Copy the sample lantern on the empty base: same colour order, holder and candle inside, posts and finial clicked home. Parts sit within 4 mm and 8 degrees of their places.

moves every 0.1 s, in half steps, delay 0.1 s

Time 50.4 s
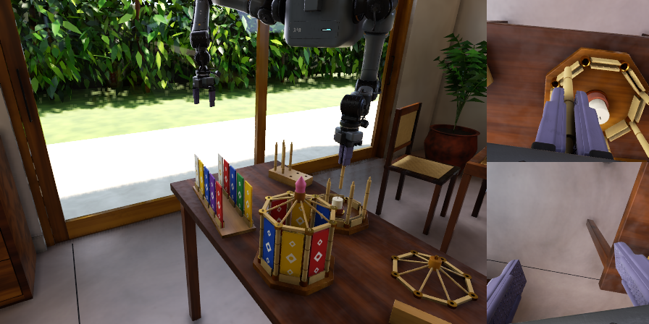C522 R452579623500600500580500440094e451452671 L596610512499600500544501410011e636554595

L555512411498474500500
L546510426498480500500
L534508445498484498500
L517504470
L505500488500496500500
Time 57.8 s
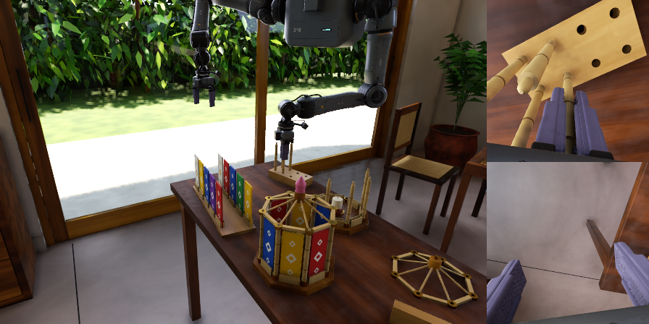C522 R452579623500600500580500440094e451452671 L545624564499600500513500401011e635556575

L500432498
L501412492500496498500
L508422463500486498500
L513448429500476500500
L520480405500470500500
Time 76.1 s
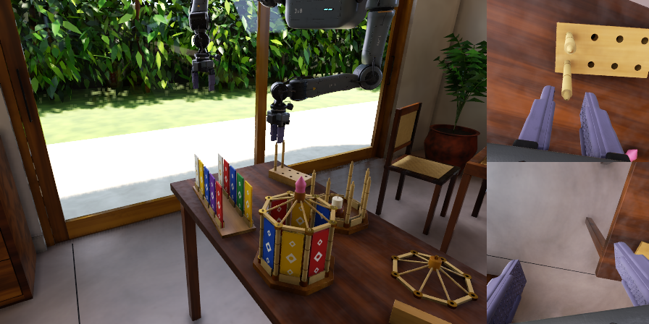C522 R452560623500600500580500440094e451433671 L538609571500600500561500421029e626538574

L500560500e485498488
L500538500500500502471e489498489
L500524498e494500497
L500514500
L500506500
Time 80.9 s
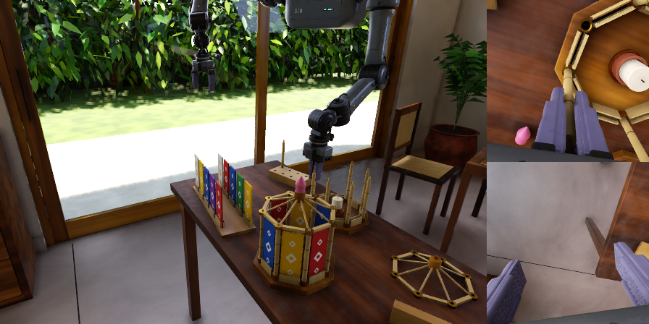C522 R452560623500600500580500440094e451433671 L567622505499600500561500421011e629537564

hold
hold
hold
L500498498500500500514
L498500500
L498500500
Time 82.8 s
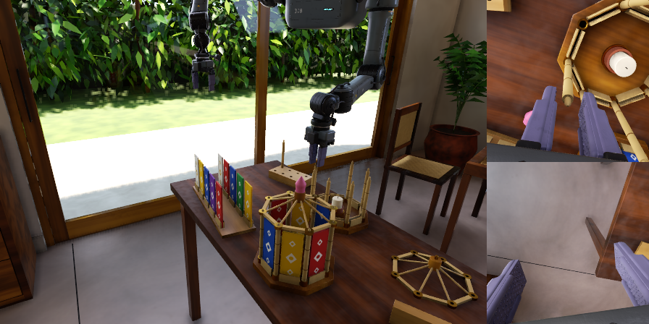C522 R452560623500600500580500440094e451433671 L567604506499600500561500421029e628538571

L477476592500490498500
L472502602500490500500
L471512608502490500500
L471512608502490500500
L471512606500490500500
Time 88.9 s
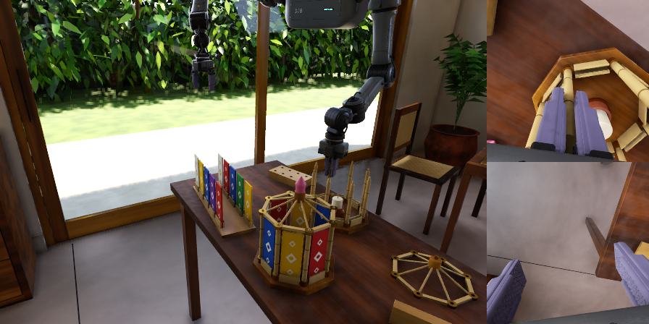C522 R453560623500600500580500440094e451433671 L583622514500600500580500439011e641537575

hold
hold
L502506502
L502498502
L502496502
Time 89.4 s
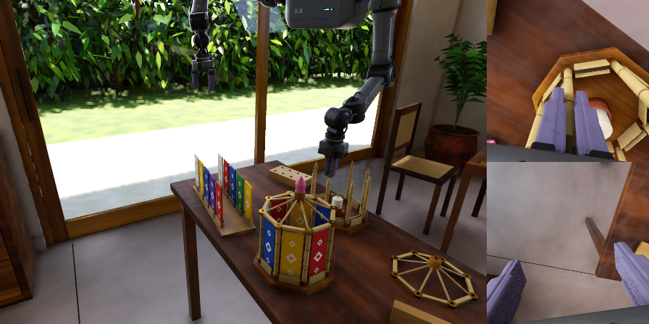C522 R452560623500600500580500440094e451433671 L583622514500600500580500440011e641537575

hold
L500494500
hold
L498496500
L498498500500500500514
L498500500
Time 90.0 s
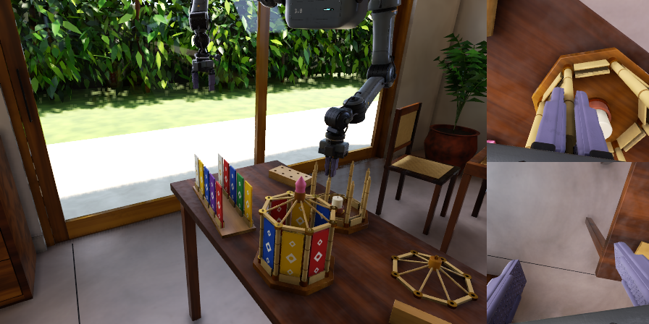C522 R452560623500600500580500440094e451433671 L583621514500600500580500440011e641537576

hold
L500500500
hold
hold
hold
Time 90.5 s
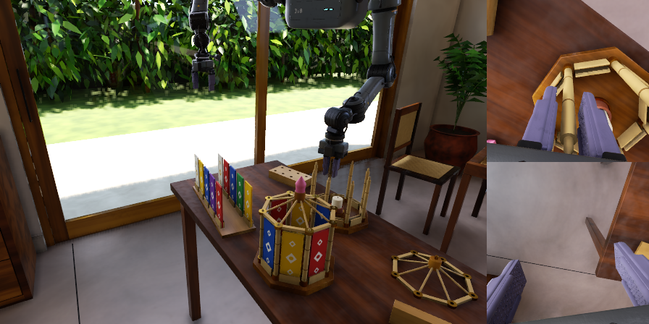C522 R452560623500600500580500440094e451433671 L583622514500600500580500439025e641537575

hold
L500478500
L500456500
L498448500
L500452500
L502472500
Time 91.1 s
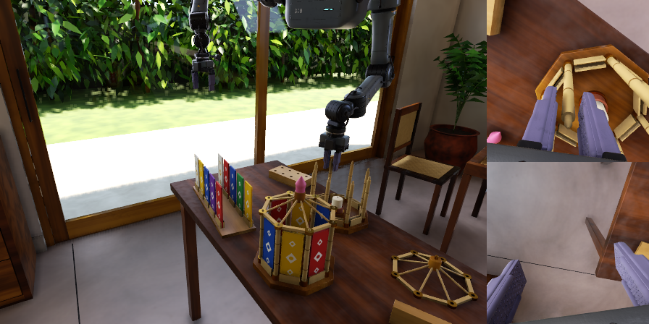C522 R452560623500600500580500440094e451433671 L583614514500600500580500439025e640537579

L500492500
hold
hold
L500500500
R500490500e500490500 L500490500e500488498
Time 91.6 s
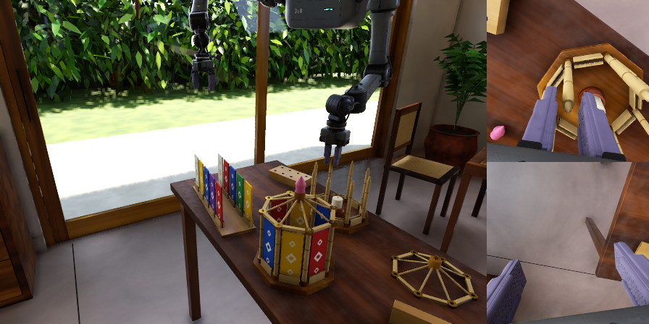C522 R452560623500600500580500440094e451433671 L583610514500600500580500439025e639537581

R500474500e500472500 L500474500e500472498
R498462500e500460500 L498462498e500462500
R500460500e500460500 L500460500e500460500
R500466500e500466498 L500466500e500464498
R500482500e498480498 L502482500e500478498
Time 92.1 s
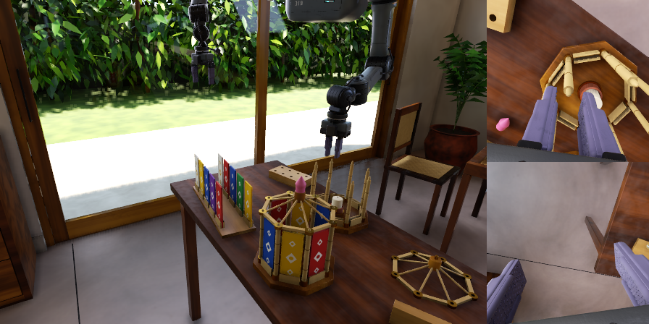C522 R452551623500600500580500440094e451425672 L583602514500600500580500439025e639529581

hold
hold
hold
hold
hold
B503498501
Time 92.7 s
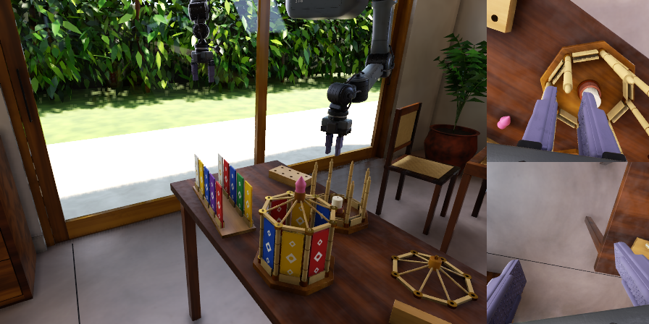C522 R452550623500600500580500440094e451423671 L583600514500600500580500439025e639527581

B509492502
B516485503
B523479504
B530473505
B537468506
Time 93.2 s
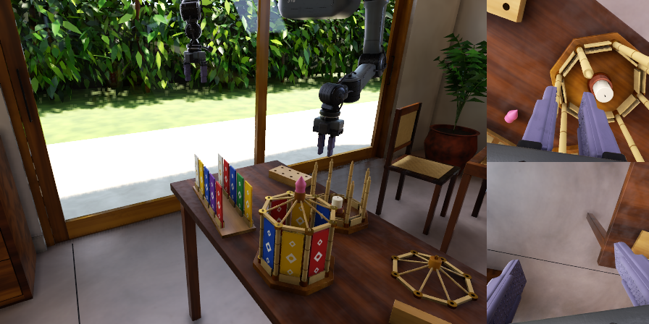C522 R442550620500600500580500440094e442423668 L574600512500600500580500440025e631527580

B541463507
B545460507
B548458508
B549457508
B549456509
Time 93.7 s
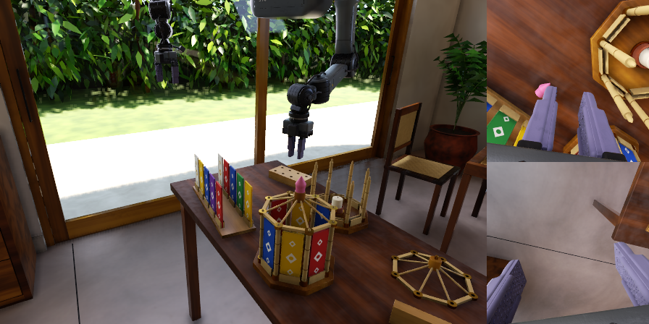C522 R410550609500600500582500443094e410423658 L544600505500600500582500443025e602527574

B549457509
B547459508
B543461507
B539465506
B534470506
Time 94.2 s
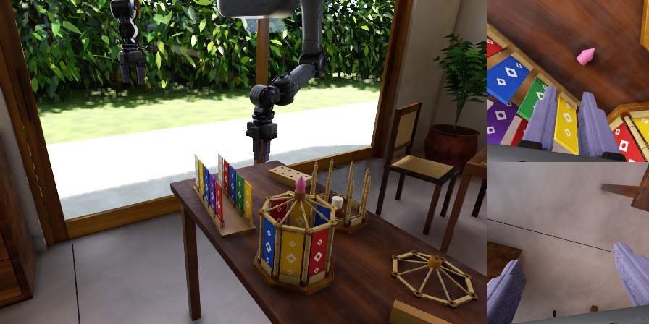C522 R376550597500600500584500445094e375423645 L514600497500600500584500445025e568527568

B527476505
B520482504
B514488502
B506494501
hold
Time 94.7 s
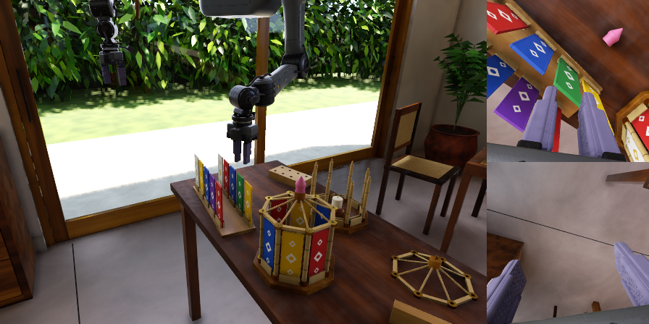C522 R360550590500600500584500447094e356423638 L500600493500600500584500446025e551527564

hold
hold
hold
hold
L480504514500486500504
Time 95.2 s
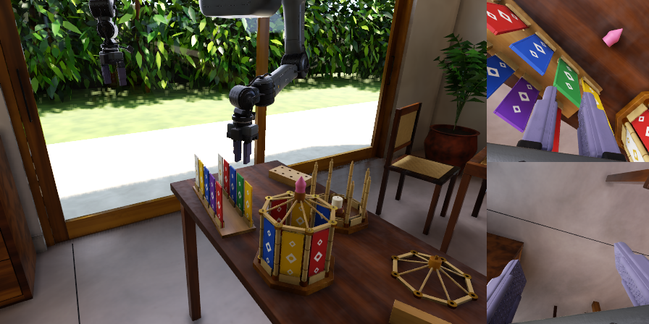C522 R361550591500600500585500447094e356423638 L500600493500600500584500446025e551527564

L457508530500468500500
L435512544500454500500
L423512550500444500500
L414514556500440500500
L414516558500440500500
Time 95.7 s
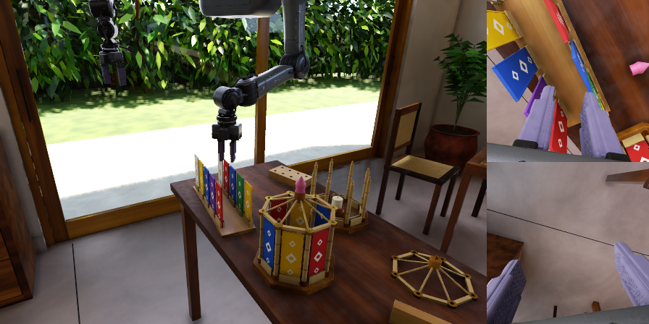C522 R361550591500600500585500447094e356423638 L485603503500600500599500483029e550527563

L416514558500440500500
L418512554500442500500
L429510545500450500500
L448508533500462500500
L474506519500480502500
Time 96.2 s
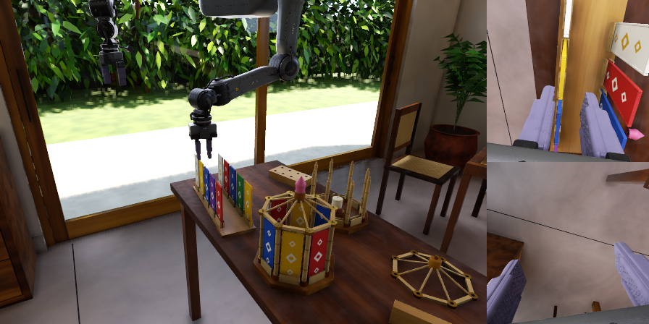C522 R361550591500600500585500447094e356423638 L463607517501600500594499535029e540528560

hold
hold
hold
L502520500
L504544500500502498500
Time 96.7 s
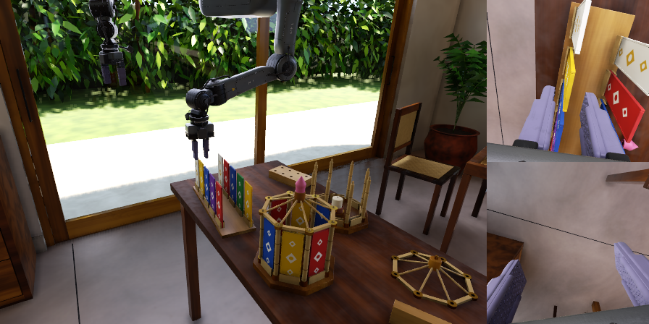C522 R361550591500600500585500447094e356423638 L461608519500600500592500540029e537527560

L504562500
L500570500
L500556502
L500536500500500502471
L500522498
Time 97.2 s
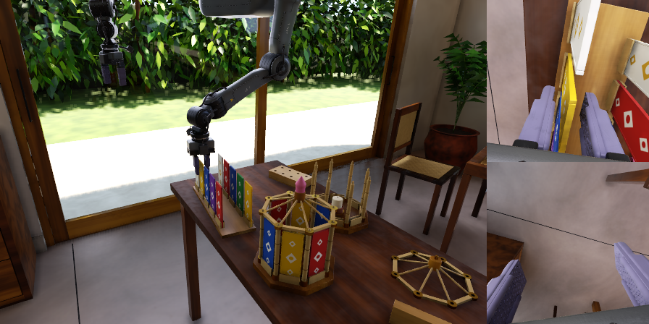C522 R361550591500600500585500447094e356423638 L462623519500600500592499539029e531527560

L500514500
hold
hold
hold
hold
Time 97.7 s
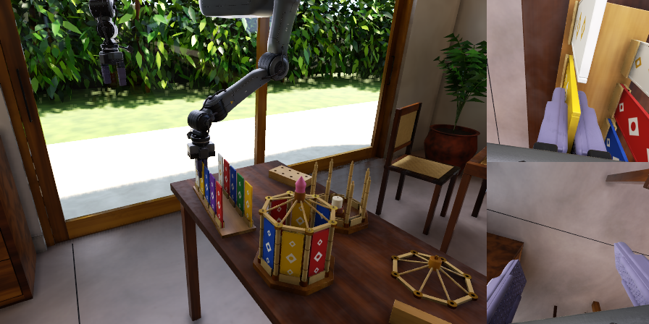C522 R361550591500600500585500447094e356423638 L462626519500600500592500539009e529527559

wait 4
L502500500
hold
hold
L502482500
L502460500
L502432500500496498500
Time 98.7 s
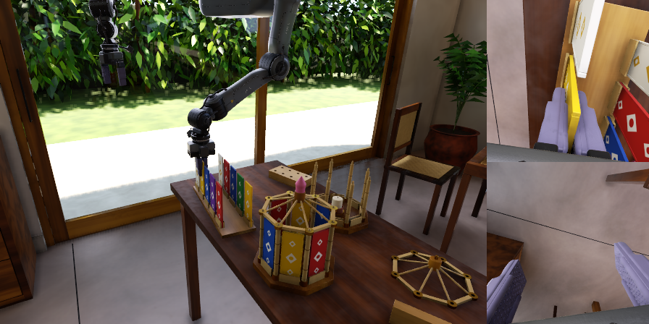C522 R361550591500600500585500447094e356423638 L462623519500600500592500539009e530527560

L502408500500490498500
L502394498500486500500
L506390499500484500500
L506390497500484498500
L509394495500482498500
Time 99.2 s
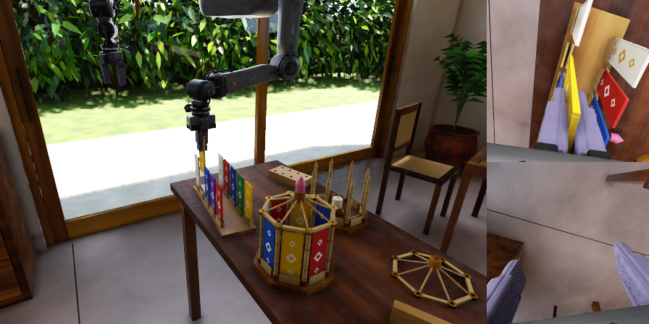C522 R361550591500600500585500447094e356423638 L463596519500600500587500549009e540528560

L527412487500482500500
L550438479502484500500e545496492
L578468468502482498500e549496517
L595492459500482498500
L603502454500482500500
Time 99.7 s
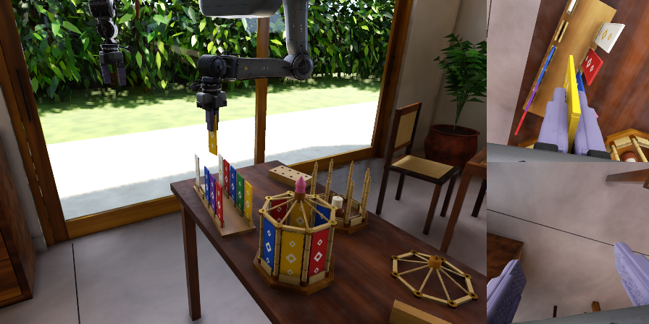C522 R361550591500600500585500447094e356423638 L476578513500600500578500563009e552527556

L601502454500484500500
L601500456498484498500
L601500456498482498500
L603502454500482500500
L601502454500484500500
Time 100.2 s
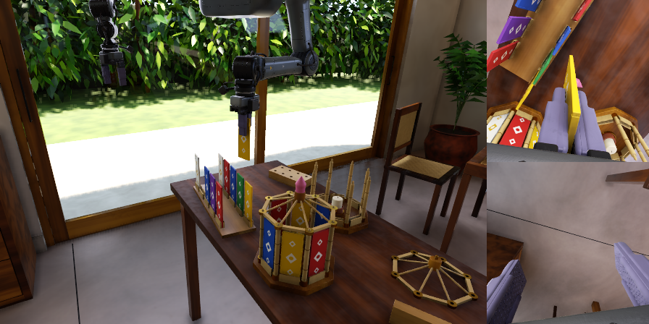C522 R361550591500600500585500447094e356423638 L505579501499600501566500575009e560525569

L601502456498484498500
L603502454498482498500
L603502456500482498500
L601502456500484498500
L601502454500484500500
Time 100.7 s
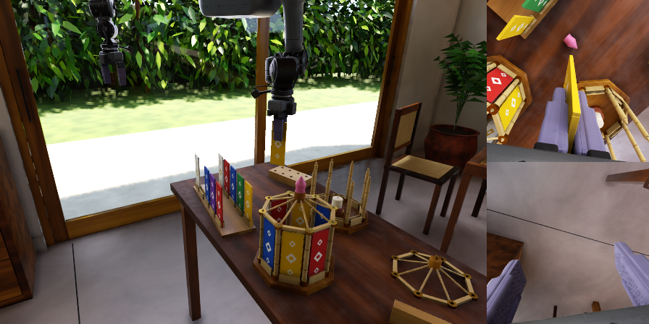C522 R361550591500600500585500447094e356423638 L533579489500600501553500585009e552525576

L601502454500482500500
L601500456500482498500
L603500454498484498500
L601502454498484500500
L597502456500484500500
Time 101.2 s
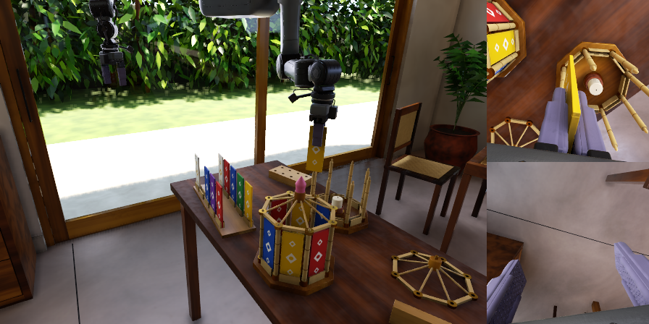C522 R361550591500600500585500447094e356423638 L562579477499600500539500592009e545527565

L584500462500486498500
L563498472500488498500
L532500485
hold
hold
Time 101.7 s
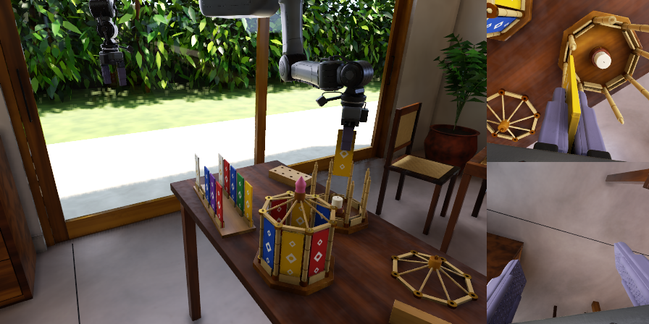C522 R361550591500600500585500447094e356423638 L579579469500600500530500595009e547527552

L500500500
L500504500
L502524502
L502548502
L502572502
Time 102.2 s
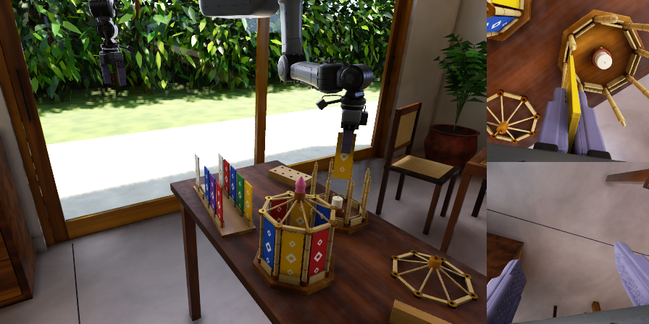C522 R361550591500600500585500447094e356423638 L579583470500600501530500595009e547527552

L500588500
L500596500
L500598500
L500592500
L500582500
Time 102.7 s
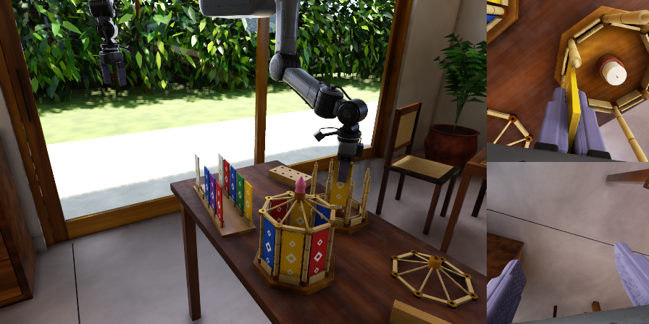C522 R361550591500600500585500447094e356423638 L579608470499600501530499595009e539527545

L500558500
L500536500
L500526500
L500524500
L500520500
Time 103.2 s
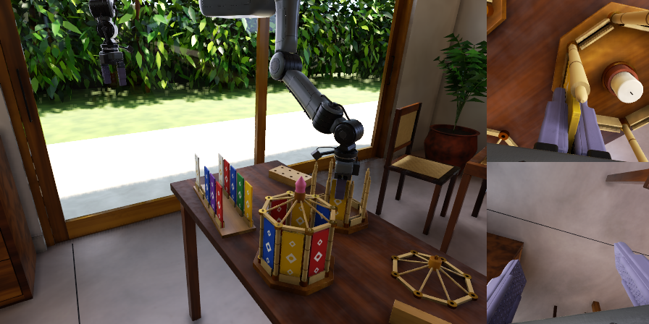C522 R361550591500600500585500447094e356423638 L579622470500600500530500595009e538526539

L500516500
L500510500
hold
hold
L500500500500500500516
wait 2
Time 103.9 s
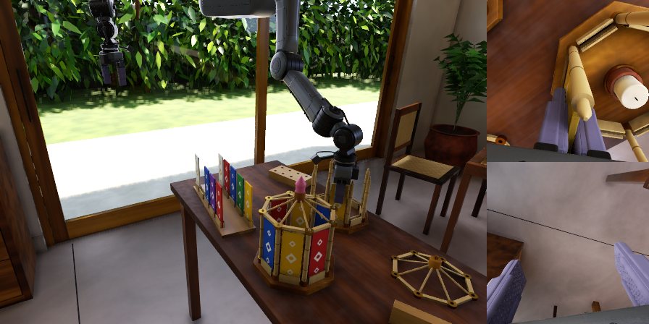C522 R361550591500600500585500447094e356423638 L579625470500600500530500595009e539525537

hold
hold
hold
hold
hold
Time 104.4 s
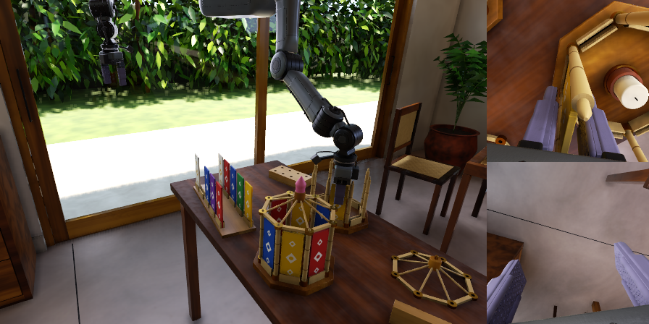C522 R361550591500600500585500447094e356423638 L579625470500600500530500595025e539525537

hold
hold
L500496500
L500474500
L500446500
L502420500
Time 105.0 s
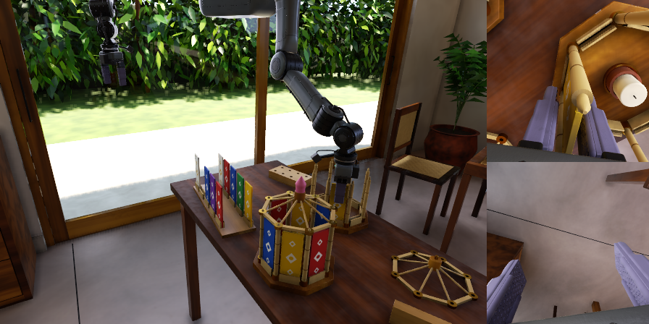C522 R361550591500600500585500447094e356423638 L579622470500600500530500595025e539526538

L498402500500502500505
L478404500500508500500
L452420501500516500500
L423458504502522502500
L401494504502526502500
